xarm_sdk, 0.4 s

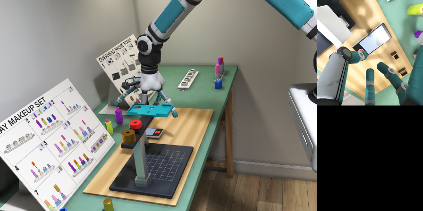R 620 -289 133, 14 -8 -99, -16 -99 6, 29, tips 0 -22 147, 112 -36 129, 13 18 146, -13 18 147, -111 -36 129. Base. Camera 343 847 670, 19 -89 -42, -98 -16 -10
arm.set_servo_cartesian([620.2, -289.3, 132.6, 176.5, -8.9, -8.7])
arm.set_gripper_position(155)
arm.move_thumb(0.0, -22.0, 146.7)
arm.move_index(111.6, -36.5, 129.2)
arm.move_middle(13.2, 18.1, 146.3)
arm.move_ring(-13.3, 18.4, 146.9)
arm.move_little(-111.5, -36.3, 129.5)
base.move(0.0, 0.0, 0.0)

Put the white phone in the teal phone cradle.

arm.set_servo_cartesian([643.3, -309.9, 69.3, 178.7, -0.4, -8.9])
arm.move_thumb(0.0, -22.5, 146.9)
arm.move_index(111.8, -36.6, 129.0)
arm.move_middle(13.2, 18.2, 146.3)
arm.move_ring(-13.2, 18.4, 146.9)
arm.move_little(-112.0, -36.6, 129.6)
